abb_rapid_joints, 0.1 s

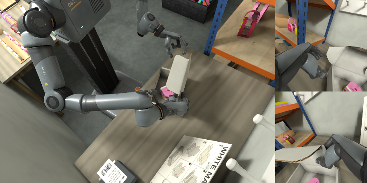R joints 29 40 -32 89 89 -40 23, 627 -66 157, -18 82 -54, 98 20 -1, 3, tips 16 26 123, 23 44 123, 6 45 124, -14 43 56. L joints -4 52 -47 126 -31 -56 143, 491 145 146, 57 -53 -63, -70 -71 -3, 50, tips 17 -14 123, 27 -80 125, 6 -80 124, -13 -40 66. Torso joints 687. Base. Camera 741 -409 869, -37 32 -87, 82 55 -15
T_ROB_R: MoveAbsJ [29.1,39.7,-32.3,89.2,89.4,-40.4,23.2], vmax, fine, tool0;
T_ROB_R: g_MoveTo 2.6;
T_ROB_R: Set_thumb [16.4,25.6,123.1];
T_ROB_R: Set_index [23.2,44.0,122.6];
T_ROB_R: Set_middle [5.6,45.3,123.9];
T_ROB_R: Set_ring [-13.5,42.7,56.3];
T_ROB_L: MoveAbsJ [-3.8,51.6,-47.3,125.5,-31.2,-56.2,142.6], vmax, fine, tool0;
T_ROB_L: g_MoveTo 49.9;
T_ROB_L: Set_thumb [17.0,-13.8,123.4];
T_ROB_L: Set_index [26.6,-80.0,124.8];
T_ROB_L: Set_middle [5.6,-80.4,124.4];
T_ROB_L: Set_ring [-13.1,-40.1,66.4];
Set_torso [686.8];
Set_base [0.0,0.0,0.0];

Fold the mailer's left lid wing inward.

T_ROB_R: MoveAbsJ [28.9,39.2,-32.7,88.3,89.2,-40.3,22.7], vmax, fine, tool0;
T_ROB_R: g_MoveTo 0.0;
T_ROB_R: Set_thumb [19.3,56.8,112.0];
T_ROB_R: Set_index [22.4,31.8,117.1];
T_ROB_R: Set_middle [5.6,31.6,115.1];
T_ROB_R: Set_ring [-13.4,42.6,56.5];
T_ROB_L: MoveAbsJ [-8.6,48.0,-42.0,123.4,-34.5,-53.0,149.8], vmax, fine, tool0;
T_ROB_L: g_MoveTo 50.0;
T_ROB_L: Set_thumb [17.0,-13.1,123.5];
T_ROB_L: Set_index [26.7,-80.6,125.0];
T_ROB_L: Set_ring [-13.4,-40.1,65.7];
